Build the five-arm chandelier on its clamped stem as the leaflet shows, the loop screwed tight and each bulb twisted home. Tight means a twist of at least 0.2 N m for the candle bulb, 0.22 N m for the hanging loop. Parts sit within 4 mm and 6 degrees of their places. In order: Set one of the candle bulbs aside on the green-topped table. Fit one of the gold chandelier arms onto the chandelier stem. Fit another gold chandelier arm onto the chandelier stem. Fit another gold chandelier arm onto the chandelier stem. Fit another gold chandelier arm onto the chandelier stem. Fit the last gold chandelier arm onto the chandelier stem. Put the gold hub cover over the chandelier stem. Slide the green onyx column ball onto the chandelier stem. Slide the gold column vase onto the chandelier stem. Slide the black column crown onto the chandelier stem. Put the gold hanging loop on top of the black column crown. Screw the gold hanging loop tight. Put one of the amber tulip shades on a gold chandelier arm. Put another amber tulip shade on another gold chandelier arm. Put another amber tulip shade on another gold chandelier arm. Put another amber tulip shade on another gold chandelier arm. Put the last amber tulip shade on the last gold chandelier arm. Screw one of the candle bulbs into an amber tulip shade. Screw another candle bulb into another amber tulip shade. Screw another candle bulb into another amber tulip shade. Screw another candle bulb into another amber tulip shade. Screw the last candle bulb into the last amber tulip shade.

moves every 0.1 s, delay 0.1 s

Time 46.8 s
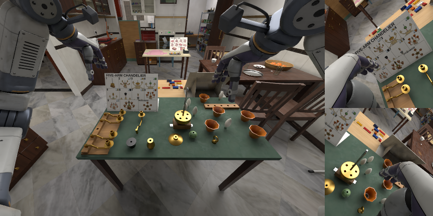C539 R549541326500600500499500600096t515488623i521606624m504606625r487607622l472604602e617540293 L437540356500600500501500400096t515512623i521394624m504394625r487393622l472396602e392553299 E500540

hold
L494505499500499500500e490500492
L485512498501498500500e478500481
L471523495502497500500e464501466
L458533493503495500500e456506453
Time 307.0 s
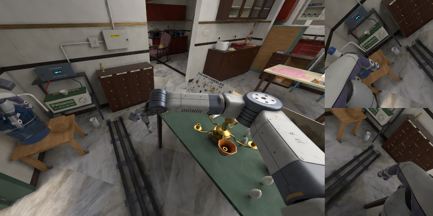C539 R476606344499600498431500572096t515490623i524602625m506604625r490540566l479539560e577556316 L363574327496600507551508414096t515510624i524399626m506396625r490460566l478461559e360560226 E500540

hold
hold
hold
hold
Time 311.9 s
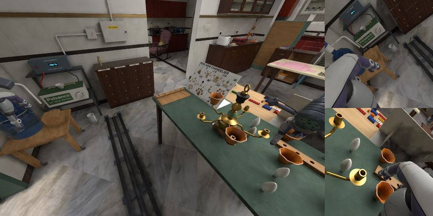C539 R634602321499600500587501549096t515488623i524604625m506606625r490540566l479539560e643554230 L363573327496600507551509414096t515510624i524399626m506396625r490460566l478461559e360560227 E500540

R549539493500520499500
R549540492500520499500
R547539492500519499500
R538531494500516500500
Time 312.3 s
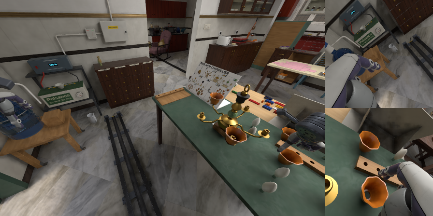C539 R655619317500600500598500522096t515488623i524604625m506606625r490540566l479539560e643554231 L363573327496600507551508414096t515510624i524399626m506396625r490460566l478461559e360560227 E500540

R527522497500511500500
R514511499500506499500
hold
R499500500
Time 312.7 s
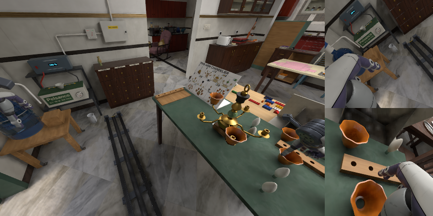C539 R662625317500600500599500511096t515488623i524604625m506606625r490540566l479539560e643554233 L363573327496600507551508414096t515510624i524399626m506396625r490460566l478461559e360560227 E500540

R499500500
hold
hold
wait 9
R500504500
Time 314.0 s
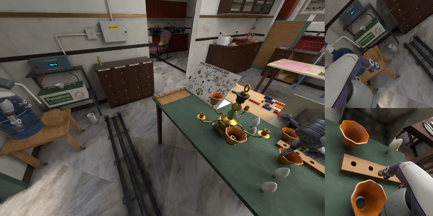C539 R662625317500600500599500511096t515488623i524604625m506606625r490540566l479539560e643554233 L363573327496600507551508414096t515510624i524399626m506396625r490460566l478461559e360560227 E500540

R500508500
R501515499
R501519499
R501516499
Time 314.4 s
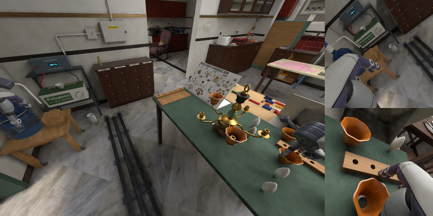C539 R662631316500600500599500512096t515488623i524604625m506606625r490540566l479539560e643555235 L363573327496600507551508414096t515510624i524399626m506396625r490460566l478461559e360560227 E500540

R501509500
R500504500
hold
hold
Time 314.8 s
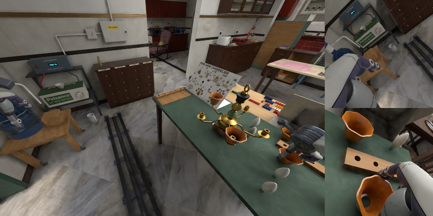C539 R663633316500600500599500511096t515488623i524604625m506606625r490540566l479539560e643555235 L363573327496600507551508414096t515510624i524399626m506396625r490460566l478461559e360560227 E500540

Rt500510502i500494501m500494500
Rt500517502i500488501m500488500
Rt500515501i500490500m500488500
Rt500502500i500506498m500488500
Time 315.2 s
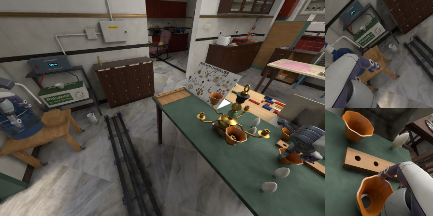C539 R662633316500600500599500511080t515500625i524595626m506595625r490540566l479539560e643555235 L363573327496600507551508414096t515510624i524399626m506396625r490460566l478461559e360560227 E500540

Rt500495500m500488500
Rt500503500i500499500m500501500
R500499500t500514501i500490501m500502500r500500499l500501499
R500497500t500521500i500488501m500501499r500500497l500500497
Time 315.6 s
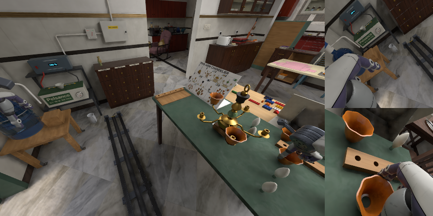C539 R662633316500600500599500511078t515501625i524597626m506592626r490540566l479539559e643555235 L363573327496600507551508414096t515510624i524399626m506396625r490460566l478461559e360560227 E500540

R500493500i500492501m500494500l501500497
R500487500t501513500i499491501m500492500r500500497l501500497
R500481499m500492500r500500497l501501497
R500481499
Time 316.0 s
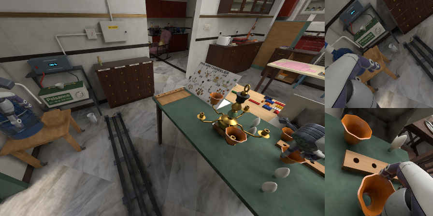C539 R662628316500600500599500512074t515504625i524596625m506591625r490540562l479539555e643554234 L363573327496600507551508414096t515510624i524399626m506396625r490460566l478461559e360560227 E500540

R500486500r500500497l500500498
R500492501l500500498
Rr500501497l500500498
hold
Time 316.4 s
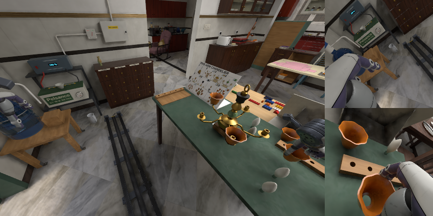C539 R663624316500600500599500512074t515504625i524595625m506591625r490540558l479540553e643554233 L363573327496600507551508414096t515510624i524399626m506396625r490460566l478461559e360560227 E500540

hold
R495491503500499500500t500513500r499501499l500501499
R490480507500498500500
R483467513501496500500
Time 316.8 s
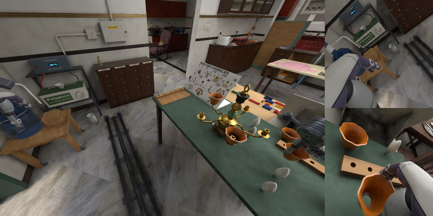C539 R661622317500600500599500512074t515504625i524595625m506591625r490541557l479541552e643554233 L363573327496600507551509414096t515510624i524399626m506396625r490460566l478461559e360560227 E500540

R477457518500495501500m500494500r500501499l500501499
R475452520500495501500
R474450520500495500500
R475451519500494500500
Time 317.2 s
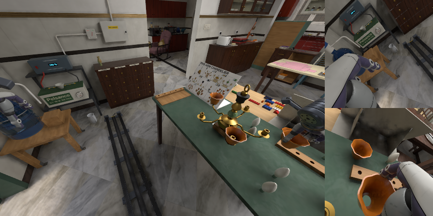C539 R652604324499600501598500519074t515504625i524595625m506591625r490542556l478542551e643554236 L363573327496600507551508414096t515510624i524399626m506396625r490460566l478461559e360560227 E500540

R475455519500494501500
R473472521500494501500
R472492522499495500500
R477508518499496500500
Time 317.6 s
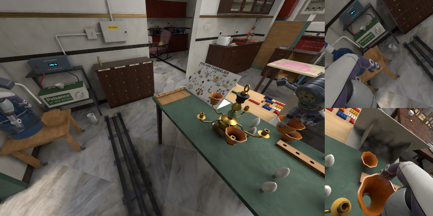C539 R639589334499600500596501528074t515504625i524595625m506591625r490542556l478542551e641554248 L363573327496600507551509414096t515510624i524399626m506396625r490460566l478461559e360560227 E500540

R484514513500497501500
R492511507
hold
hold
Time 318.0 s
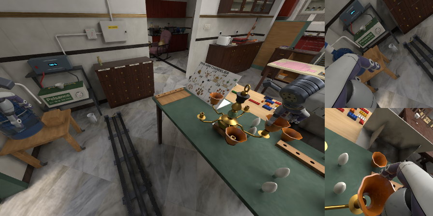C539 R635593338498600500595502531074t515504625i524595625m506591625r490542556l478542551e640554252 L363573327496600507551508414096t515510624i524399626m506396625r490460566l478461559e360560227 E500540

hold
R500502500
R500504500500500501500
R500507500500500502500
R500509500
